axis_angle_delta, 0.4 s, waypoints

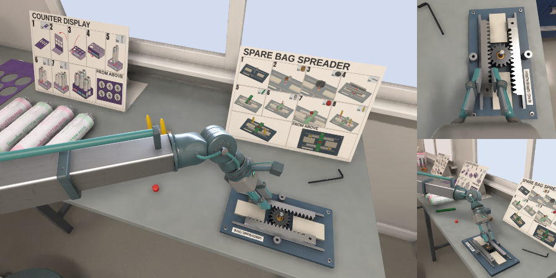R 506 -790 41, 0 -62 -78, -100 1 0, 21. Base. Camera 178 -721 617, 64 18 -75, 29 -96 2

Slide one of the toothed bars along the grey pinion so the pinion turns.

position: 0.0 -0.3 0.0; rotation: -0.89 -0.07 -0.44 0.7; gripper: 1.0
base: 0.0 0.0 0.0
